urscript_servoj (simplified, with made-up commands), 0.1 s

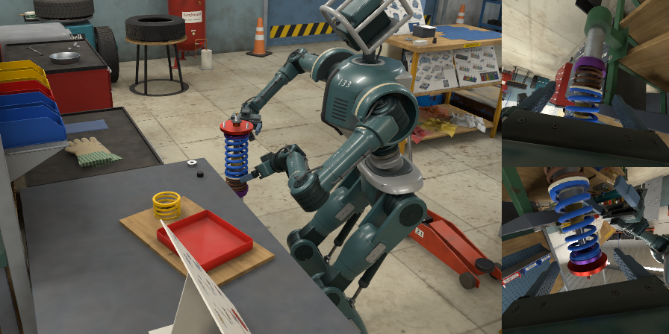R joints 46 84 -84 105 13 54 45, 382 -245 895, 31 95 0, -95 31 -1, 100. L joints 55 21 -99 117 4 -56 65, 361 -106 783, 51 -63 -59, 78 63 0, 105. Torso joints 331. Base. Camera 680 1502 1602, -17 -88 -43, -98 18 2
right: servoj([0.8005, 1.4617, -1.4619, 1.8399, 0.2208, 0.9481, 0.7921])
right: rq_move(23)
left: servoj([0.9615, 0.3688, -1.7270, 2.0453, 0.0734, -0.9728, 1.1367])
left: rq_move(12)
set_torso([0.331])
set_base([0.000, 0.000, 0.0000])

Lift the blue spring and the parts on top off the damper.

right: servoj([0.8027, 1.4587, -1.4603, 1.8409, 0.2191, 0.9435, 0.7952])
set_base([0.000, 0.000, 0.0001])
